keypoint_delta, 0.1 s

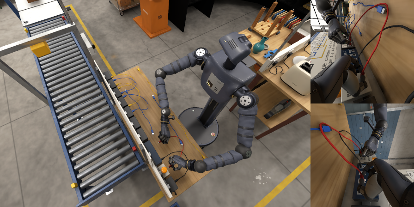R 17 1127 314, -53 64 -56, 52 -27 -81, 2, tips 18 34 106, 19 58 109, 6 45 62, -10 43 56, -22 42 51. L 82 1144 148, -64 66 -38, 51 0 -86, 2, tips 18 -34 107, 18 -58 108, 7 -45 63, -10 -43 56, -22 -41 51. Base. Camera 1227, -2 87 49, 100 2 0

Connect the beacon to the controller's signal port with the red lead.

R500500500502499497497501504t500504498i501495498m500500500r500500500l500500500 L496499494501503504505503496t501495498i501505498m500500500r500500500l501500500 B500500500
